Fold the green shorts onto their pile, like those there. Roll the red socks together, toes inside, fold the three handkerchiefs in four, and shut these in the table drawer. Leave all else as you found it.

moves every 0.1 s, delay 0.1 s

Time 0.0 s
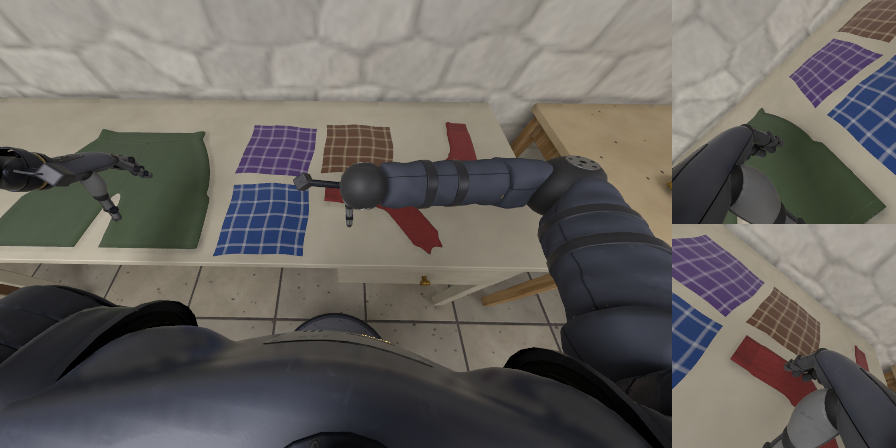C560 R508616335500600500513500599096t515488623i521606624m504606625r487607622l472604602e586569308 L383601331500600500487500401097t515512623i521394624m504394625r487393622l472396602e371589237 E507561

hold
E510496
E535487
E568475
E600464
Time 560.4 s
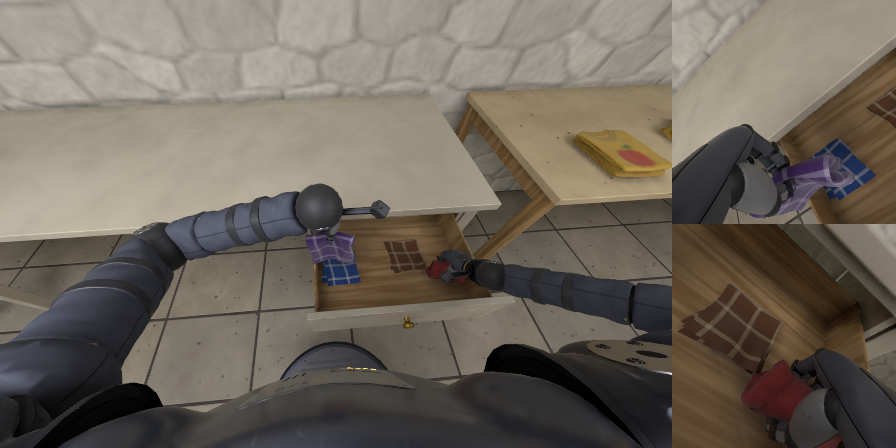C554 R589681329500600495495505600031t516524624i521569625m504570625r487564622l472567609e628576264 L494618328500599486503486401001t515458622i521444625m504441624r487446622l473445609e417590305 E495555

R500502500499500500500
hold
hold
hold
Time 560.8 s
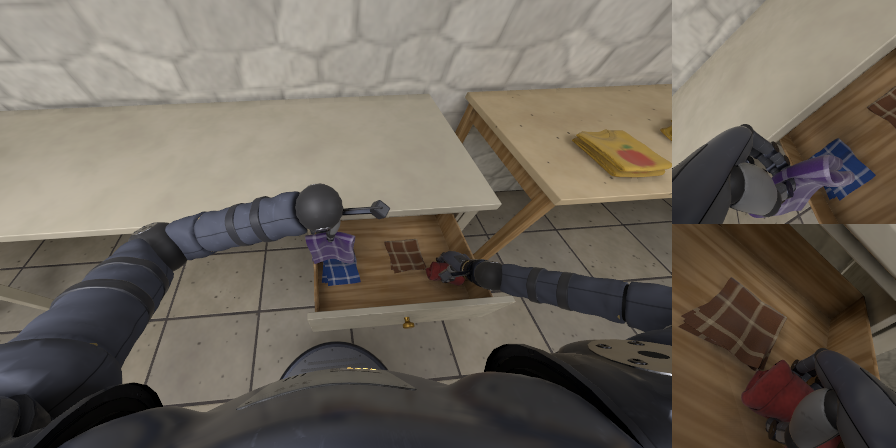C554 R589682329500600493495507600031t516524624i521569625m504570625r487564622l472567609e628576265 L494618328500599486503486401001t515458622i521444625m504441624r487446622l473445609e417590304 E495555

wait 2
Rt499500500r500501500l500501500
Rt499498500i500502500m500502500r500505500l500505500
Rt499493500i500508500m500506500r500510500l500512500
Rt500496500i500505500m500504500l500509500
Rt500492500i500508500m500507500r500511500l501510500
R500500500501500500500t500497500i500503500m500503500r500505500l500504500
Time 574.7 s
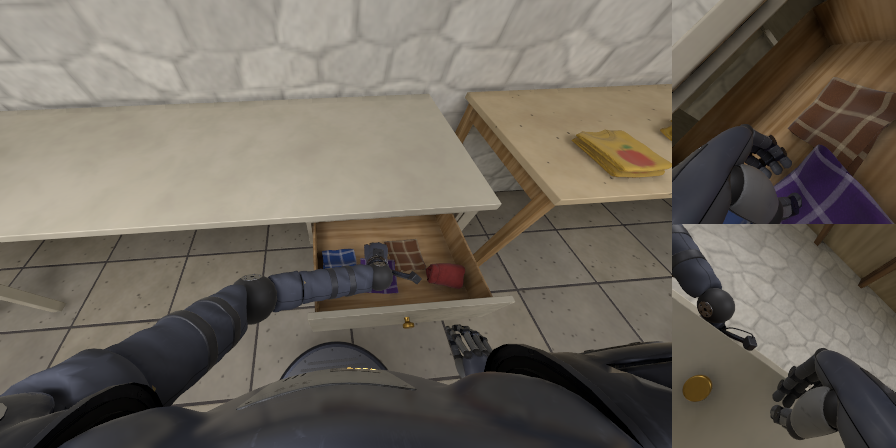C554 R572659278493550586496413550003t515538624i521556625m504556626r488557622l472559609e621595245 L535682343503599515480516403032t515476624i521430625m504429625r487429622l472427609e455612288 E495555

L497496508502501500500
L498494506
L498491503501500500500
L498488500
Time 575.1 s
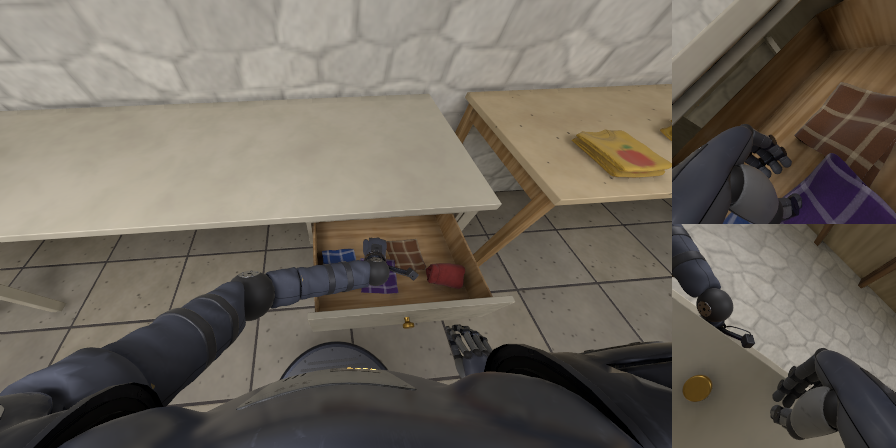C554 R572659278493550586496413550003t515538624i521556625m504556626r488557622l472559609e621595245 L534680346504598518479519404033t515477624i521429625m504429625r487429622l472427609e454611290 E495555

L498488499
L498488499
L498488498499499500500
L498488497e494497506
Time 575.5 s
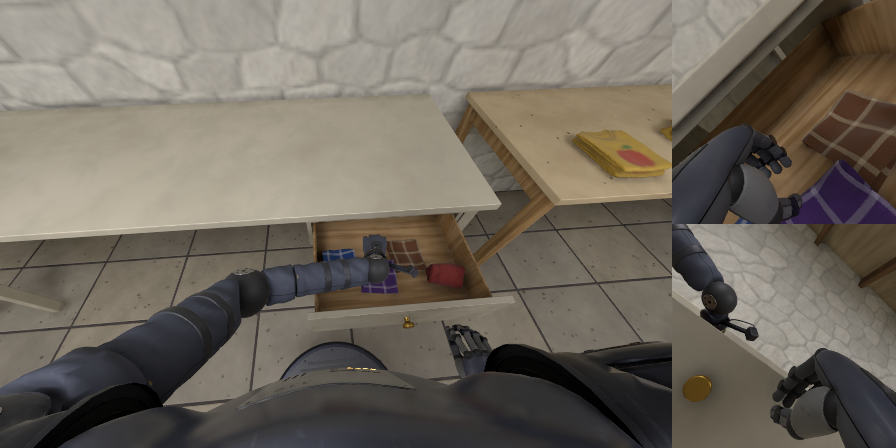C554 R572659278493550586496413550003t515538624i521556625m504556626r488557622l472559609e621595245 L533675346504598519479519404033t515477624i521429625m504429625r487429622l472427609e451610291 E495555

L498489496498499500500e495496506
L497490495498499500500
L497489495498498500500
L498491494498498501500
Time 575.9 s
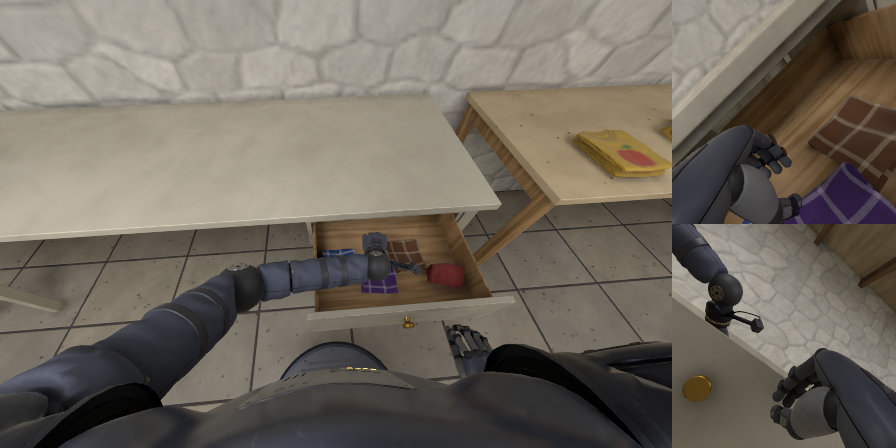C554 R572659278493550586496413550003t515538624i521556625m504556626r488557622l472559609e621595245 L532670344504599516481517403033t515477624i521429625m504429625r487429622l472427609e448609293 E495555

L499494496
hold
hold
hold
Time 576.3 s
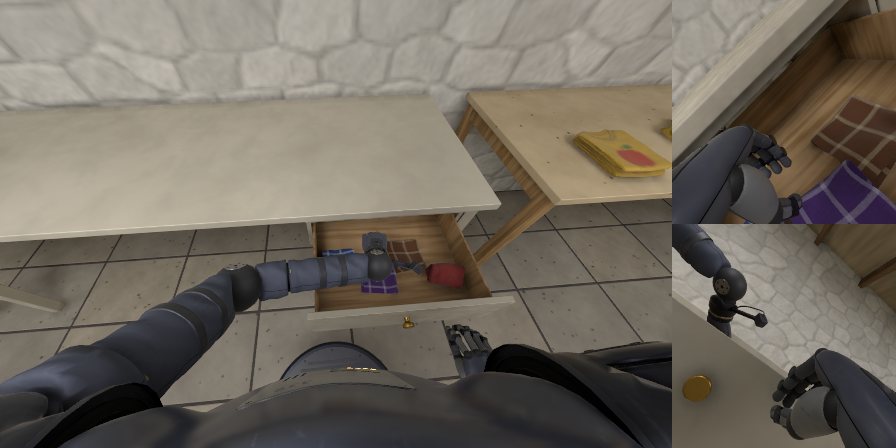C554 R572659278493550586496413550003t515538624i521556625m504556626r488557622l472559609e621595245 L532668342503599515482515403033t515477624i521429625m504429625r487429622l472427609e448609293 E495555

L495500499499498500500t500503500i500498500m500498500r500498500l500497500
L489500498498497500500t500504500i500496500m500496500r500496500l500496500
L486501497498496500500t500505500i500496500m500496500r500496500l500496500
L486501497498496500500i500497500m500497500r500497500l500497500
L487501497498496500500t500504500i500496500m500496500r500496500l500496500
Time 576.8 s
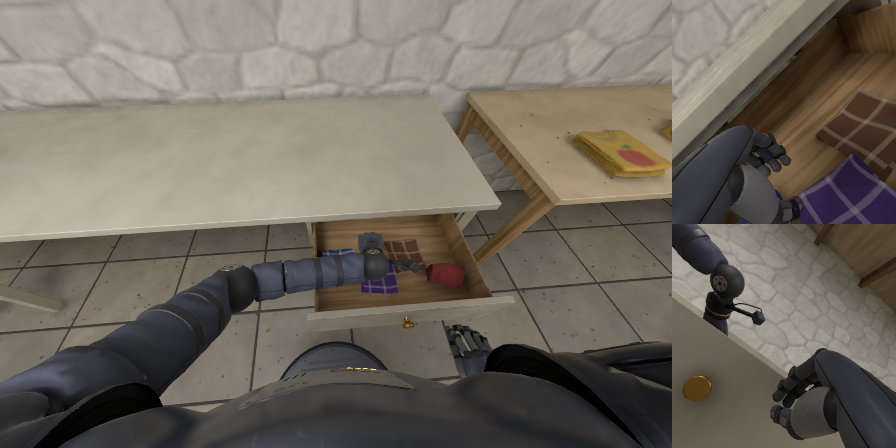C554 R572659278493550586496413550003t515538624i521556625m504556626r488557622l472559609e621595245 L528668341502599513487513402041t515481624i521425625m504425625r487425622l472423609e445610292 E495555

L486501497498496500500t500503500
L486501497498496500500t500505500i500495500m500495500r500495500l500495500
L487502497498496500500i500497500m500497500r500497500l500497500e492500500
L487502497498495501500t500505500i500495500m500495500r500495500l501496500
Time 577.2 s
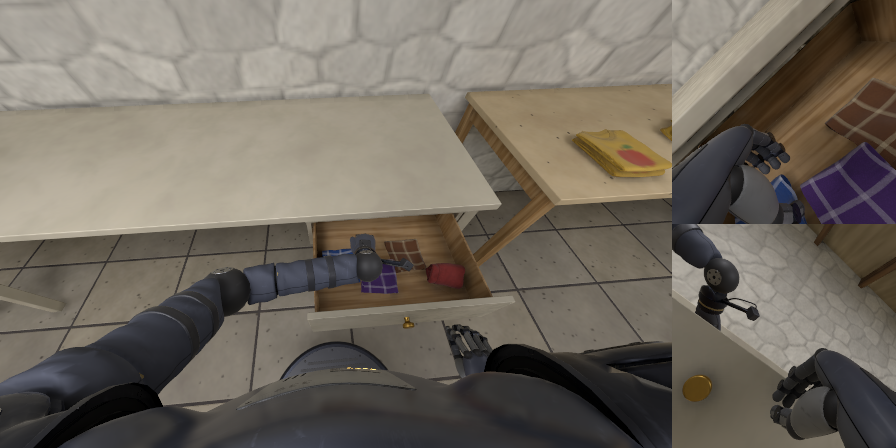C554 R572659278493550586496413550003t515538624i521556625m504556626r488557622l472559609e621595245 L521669340502600510493510401051t515486624i521420625m504420626r487420622l472418609e440611291 E495555

L487502497498495501500i500497500m500497500r500497500l500497500
L487503497498496500500t500506500i500495500m500495500r500495500l500495500
L486503497498496500500t500503500i500497500m500497500r500497500l500497500
L487504497498496500500t500505500i500495500m500495500r500495500l501498500
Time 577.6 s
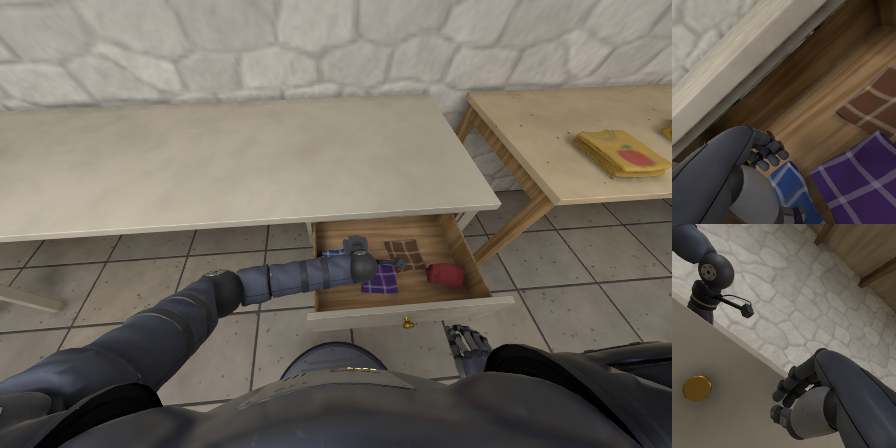C554 R572659278493550586496413550003t515538624i521556625m504556626r488557622l472559609e621595245 L516670339500600507500507400061t514491624i521415625m504415626r487415622l472412609e437612290 E495555

L488506498499497500500l500497499
L489508498499497500500t501505500i500495500m500495500r500495500l500495498
L489509498498497500500
L489509498498497500500t500505500i500495500m500495500r500495500l500496499
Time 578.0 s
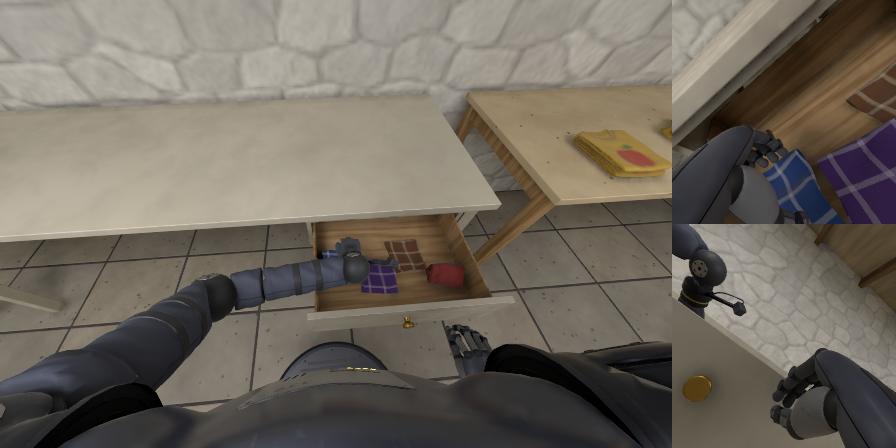C554 R572659278493550586496413550003t515538624i521556625m504556626r488557622l472559609e621595245 L511673338500600505505505400072t515496624i521410625m504410626r487409622l473408608e434613288 E495555

L491508498499497500500l500499500
L495505498l500499500
L498502499
hold
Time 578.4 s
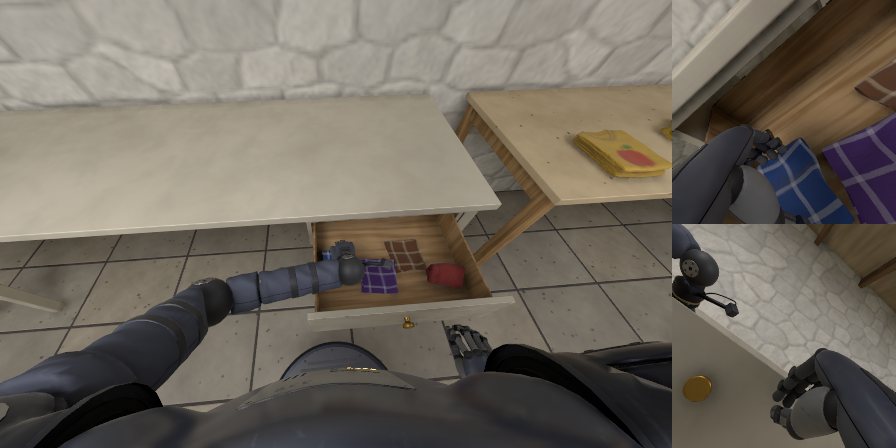C554 R572659278493550586496413550003t515538624i521556625m504556626r488557622l472559609e621595245 L507676337500600503508503400080t515500624i521406625m504406626r487405622l472405607e433614287 E495555

hold
L499485499499500500500e496495506
L498469497l500499500e492491510
L497463496498500500500
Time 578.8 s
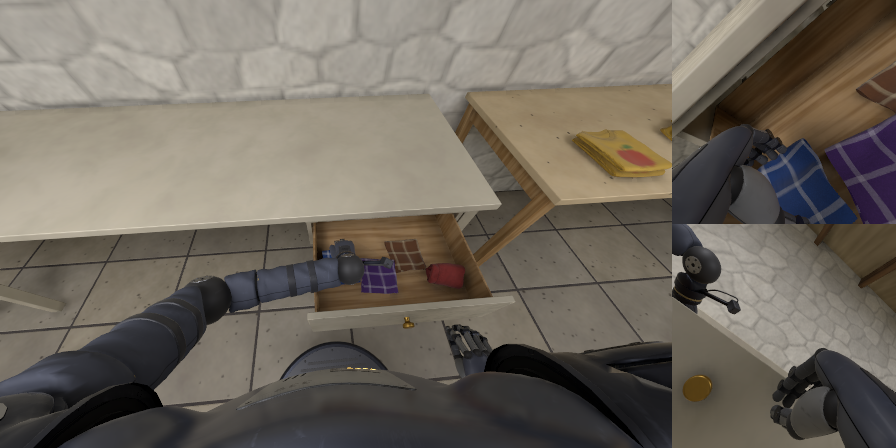C554 R572659278493550586496413550003t515538624i521556625m504556626r488557622l472559609e621595245 L507669336500600503508503400080t515500624i521406625m504406626r487405622l472405607e431612289 E495555

L496464495
L495464496
L494464496499500500500e492491509
L492465496e491490509
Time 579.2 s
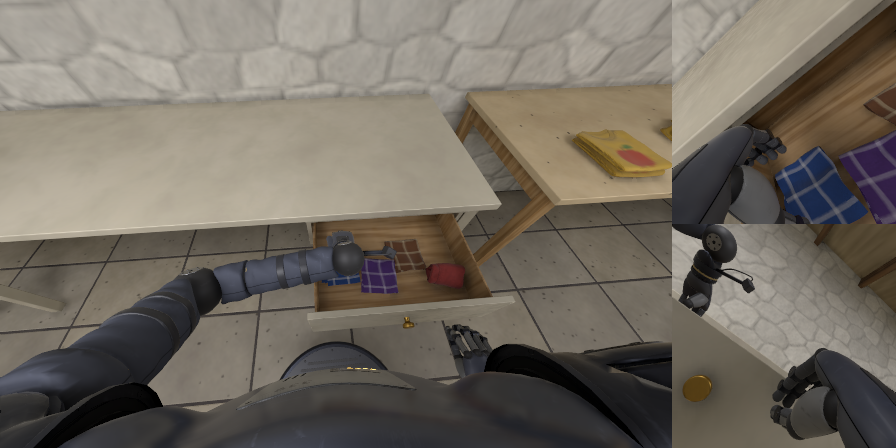C554 R572659278493550586496413550003t515538624i521556625m504556626r488557622l472559609e621595245 L505653334500600501508501400080t515500624i521406625m504406626r487405622l473406607e427609292 E495555

L489465496500500500500e490490507
L487466496e489491506
L485467496501500500500e488491505
L480471497e484490503
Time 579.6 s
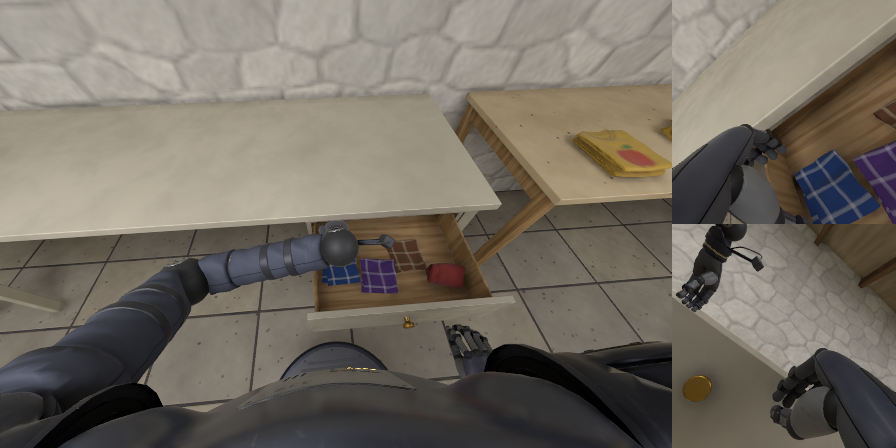C554 R572659278493550586496413550003t515538624i521556625m504556626r488557622l472559609e621595245 L499638333501600502508502400080t515500624i521406625m504406626r487405622l473406607e422605295 E495555

L476474498
L472478500
L469481500501500501500
L467484500
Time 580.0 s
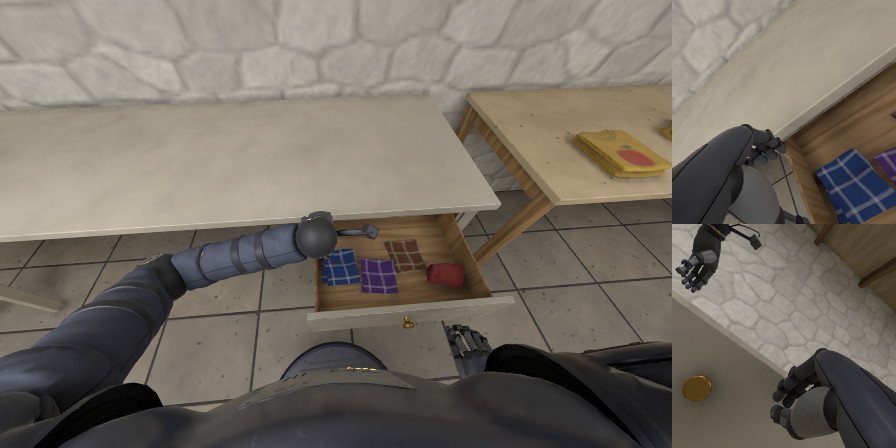C554 R572659278493550586496413550003t515538624i521556625m504556626r488557622l472559609e621595245 L487628332500600503508503400080t515500624i521406625m504406626r487405622l473406607e412601294 E495555

L466487500
L465490500500500500500e466488489
L464493500e465487486
L464495501e466488482
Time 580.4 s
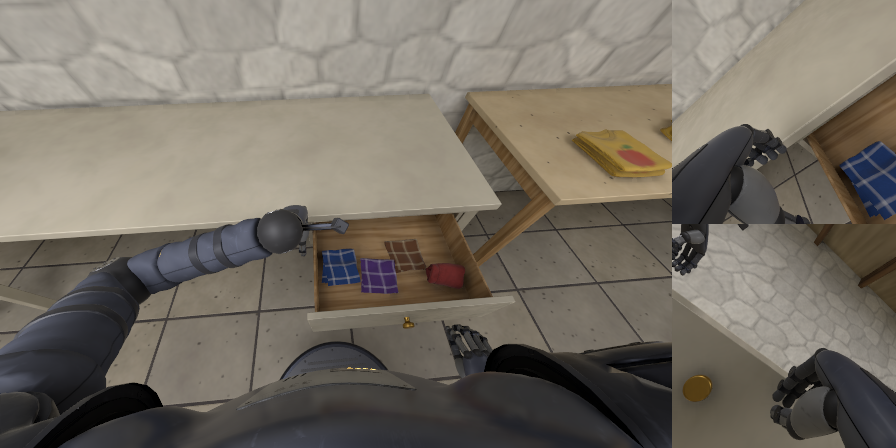C554 R572659278493550586496413550003t515538624i521556625m504556626r488557622l472559609e621595245 L472623333500600503508503400080t515500624i521406625m504406626r487405622l473406607e397596289 E495555

L464496501e467488480
L463497501e468486478
L466498501e471486478
L479499501
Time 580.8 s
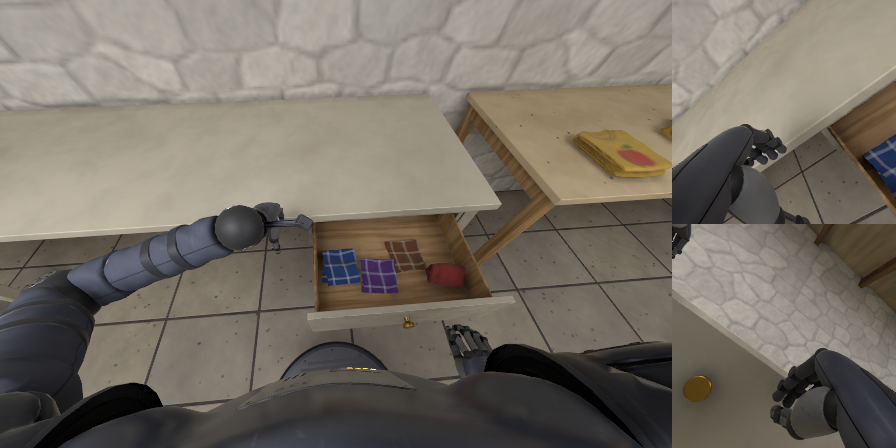C554 R572659278493550586496413550003t515538624i521556625m504556626r488557622l472559609e621595245 L457622333500600503508503400080t515500624i521406625m504406626r487405622l473406607e383590280 E495555

L493500500
hold
hold
hold
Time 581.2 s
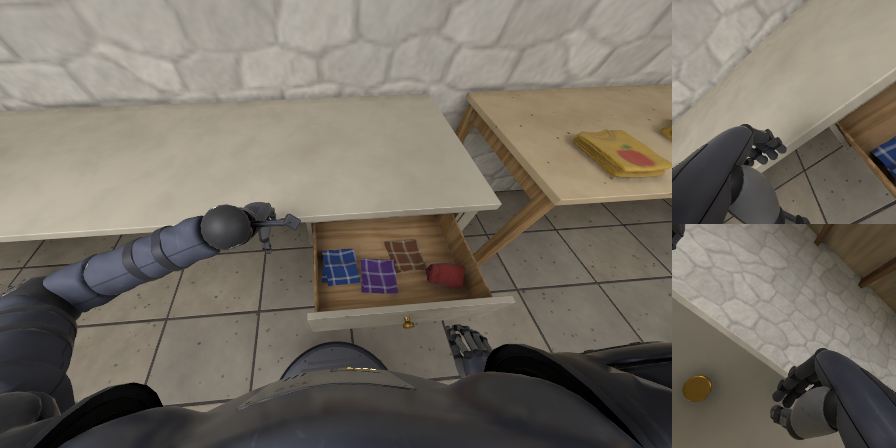C554 R572659278493550586496413550003t515538624i521556625m504556626r488557622l472559609e621595245 L455622333500600503508503400080t515500624i521406625m504406626r487405622l473406607e382590278 E495555

hold
R499501503
R498502506e500500498
R496506510e499503495
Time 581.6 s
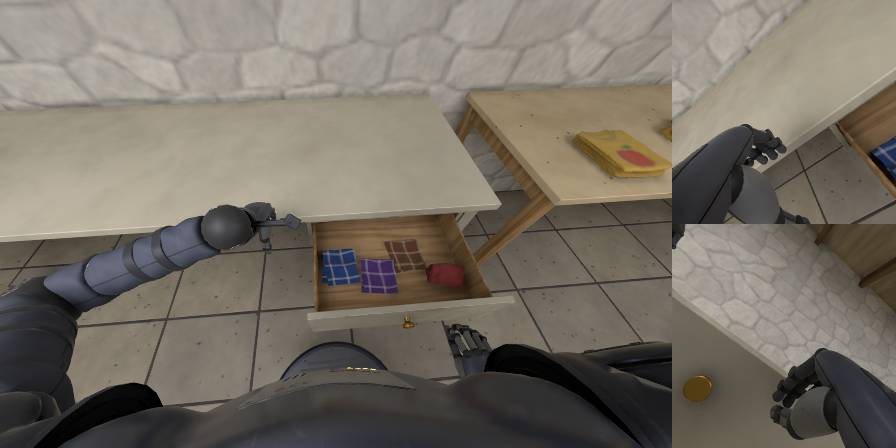C554 R572659280494550586496413550003t515538624i521556625m504556626r488557622l472559609e621595245 L455622333500600503508503400080t515500624i521406625m504406626r487405622l473406607e382590279 E495555

R494510511
R492512513
R492512513
R493510512
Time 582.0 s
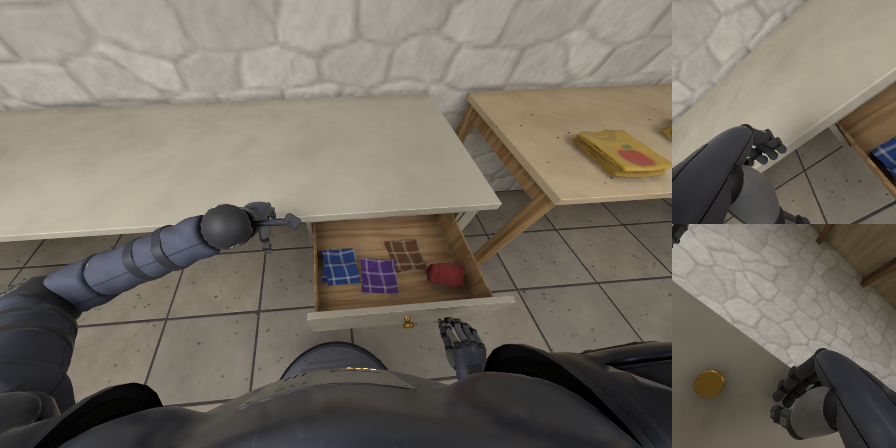C554 R569664285493550586496413550003t515538624i521556625m504557626r488557622l472559609e619599245 L455622333500600503508503400080t515500624i521406625m504406626r487405622l473406607e382589279 E495555

R496506511
R498502510
R499501510
R499500513
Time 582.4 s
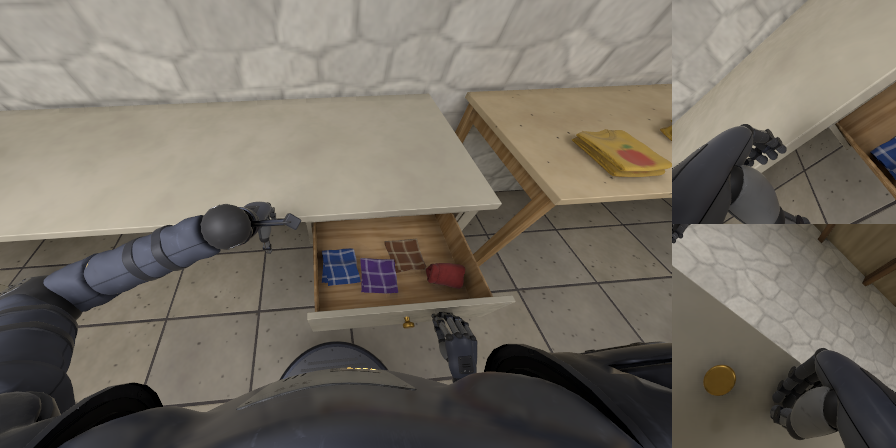C554 R568665289493550587496413550001t515538624i521554625m504554624r488557622l472559609e618600246 L455622333500600503508503400080t515500624i521406625m504406626r487405622l473406607e382590279 E495555

R499501518i500503501
R498502523i500505502m500505502
R498502526i501507502m500507503 L499501502
R498502527i501508502
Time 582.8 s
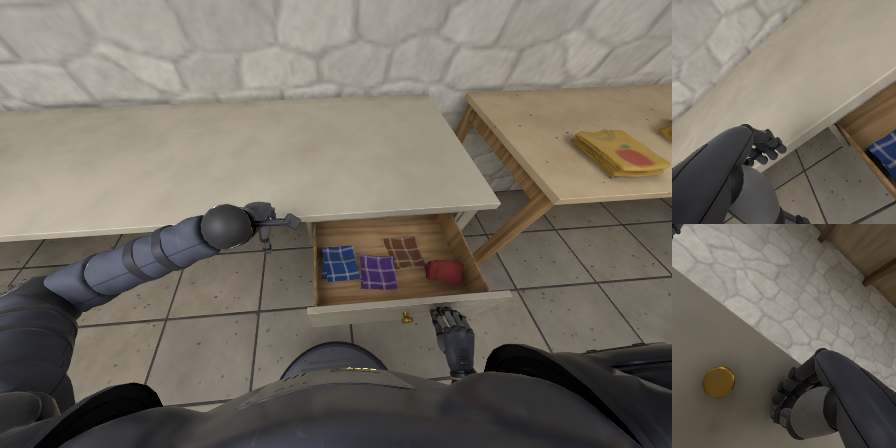C554 R567665294494549587496413549000t515538624i521552624m504552623r488557622l472559609e618600248 L455622333500600503508503400080t515500624i521406625m504406626r487405622l473406607e382589279 E495555

R498502528m499508503
R497501530i501509503m499509504
R497501531
R498501533i501509503m499509504
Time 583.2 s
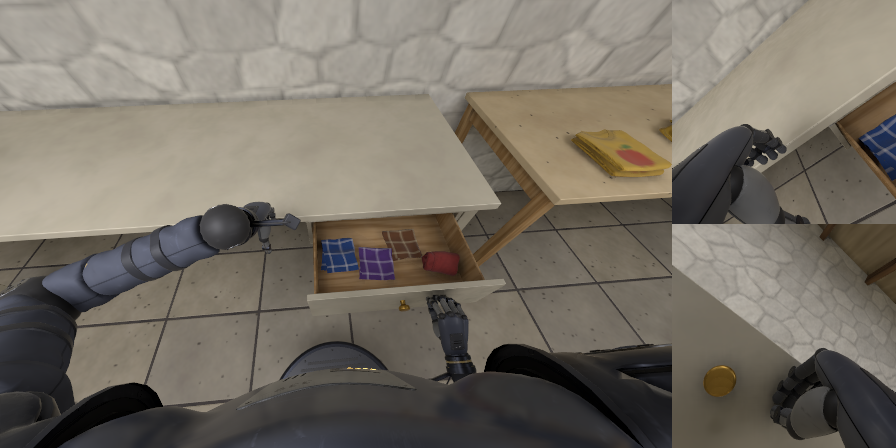C554 R566665303494549587496413549001t515538624i521553624m504553624r488557622l472559609e618600251 L455622333500600503508503400080t515500624i521406625m504406626r487405622l473406607e382589279 E495555

R498501534i501510503m500510504 L501501502
R498500535
R497500535i501510503
R497500535i501511503m499510504
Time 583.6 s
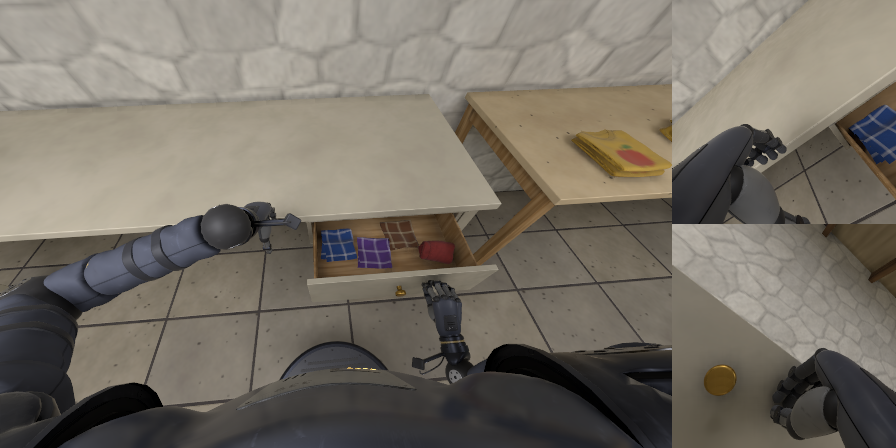C554 R566665314494550587496413550001t515538624i521554625m504554624r488557622l472559609e617600255 L455622333500600503508503400080t515500624i521406625m504406626r487405622l473406607e382590279 E495555

R497500535e496500515
R497500536m499510504
R497500536i501511503m500511504
R497500535i501512503
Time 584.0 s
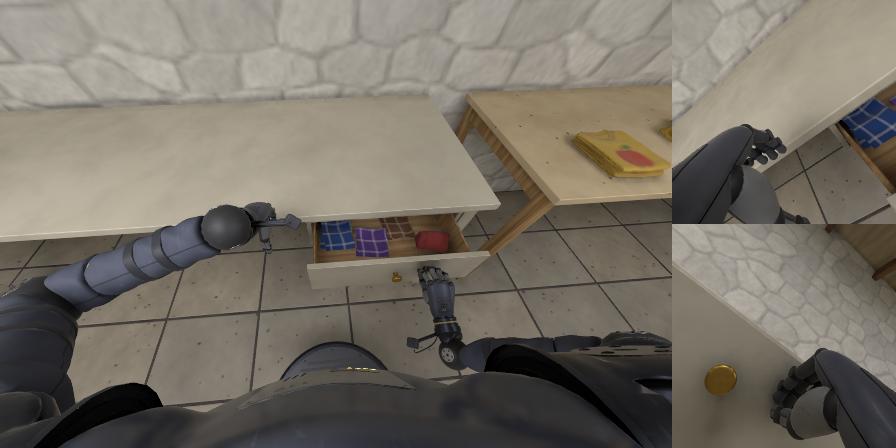C554 R565666325494550586496413550002t515538624i521555625m504555625r488557622l472559609e616601259 L455622333500600503508503400080t515500624i521406625m504406626r487405622l473406607e382590279 E495555

R497500535
R497499535
R497499534m499510504
R497499534
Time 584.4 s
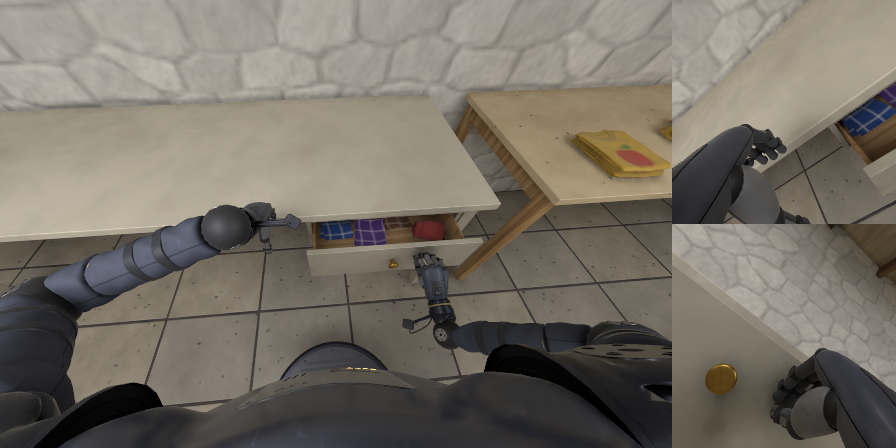C554 R564666337493550586496413550003t515538624i521556625m504556625r488557622l472559609e614602263 L455622333500600503508503400080t515500624i521406625m504406626r487405622l473406607e382590279 E495555

R497499533i501511503
R497499532
R497499531
R498499530i501511503
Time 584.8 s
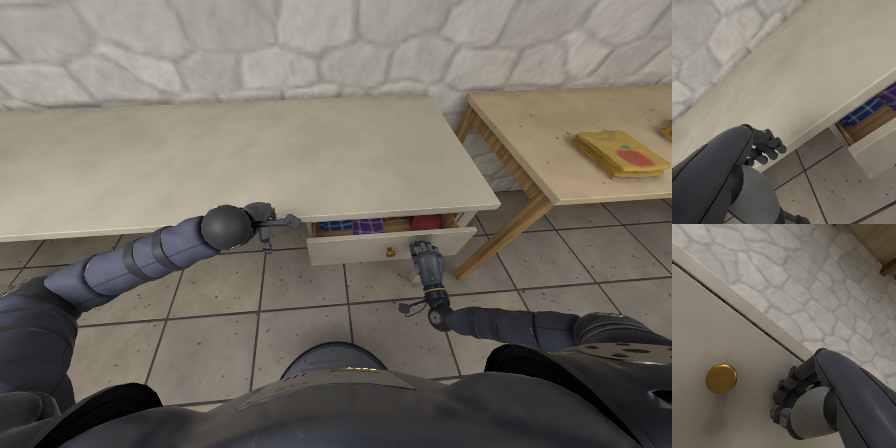C554 R563666346494550586496413550003t515538624i521556625m504556625r488557622l472559609e612603266 L455622333500600503508503400080t515500624i521406625m504406626r487405622l473406607e382590279 E495555

R498499528m500510504
R498499527
R498499526e494501514
R498499524
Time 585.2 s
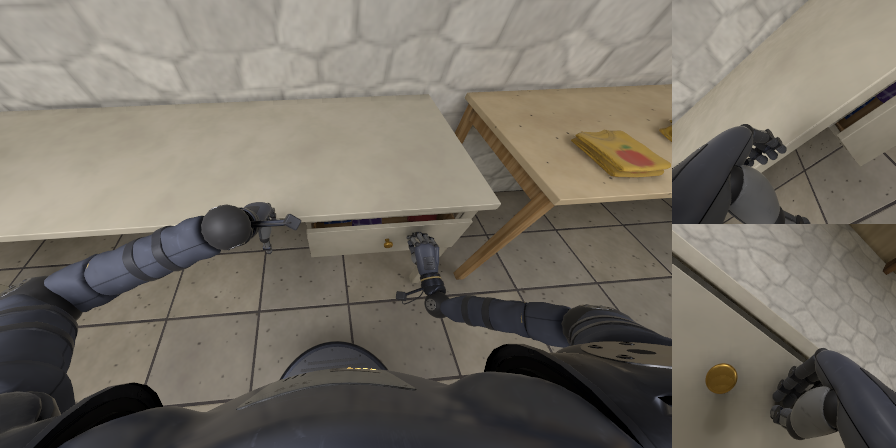C554 R563666355493550586496413550004t515538624i521556625m504557625r488557622l472559609e609604271 L455622333500600503508503400080t515500624i521406625m504406626r487405622l473406607e382590279 E495555

R498499523
R498498521i501511503
R498499519
R498499517m499509504
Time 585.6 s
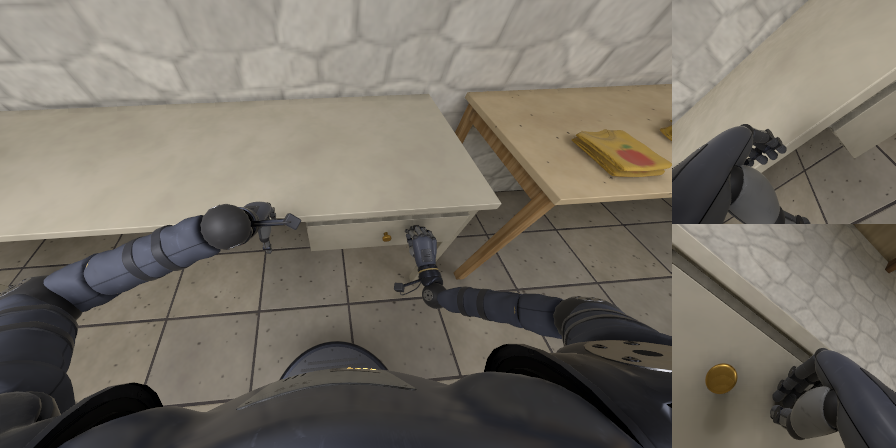C554 R562666361493550586496413550004t515538624i521556626m504557626r488557622l472559609e607604274 L455622333500600503508503400080t515500624i521406625m504406626r487405622l473406607e382590279 E495555

R498499516
R498499514
R499499513i501512502
R499499512
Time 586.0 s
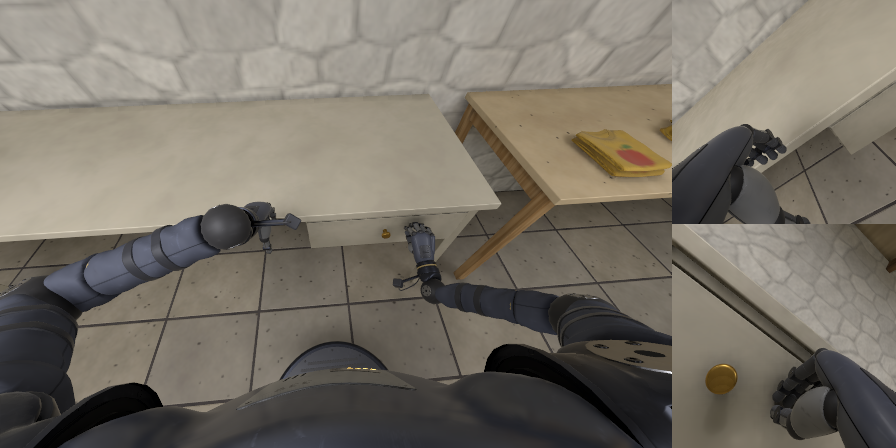C554 R562666363493550586496413550003t515538624i521555625m504556625r488557622l472559609e607605275 L455622333500600503508503400080t515500624i521406625m504406626r487405622l473406607e382590280 E495555

R499499513
hold
R499500512i502514504
Ri502515504
Rm500513505
Ri502516504
hold
R498500513i502517504m499514505
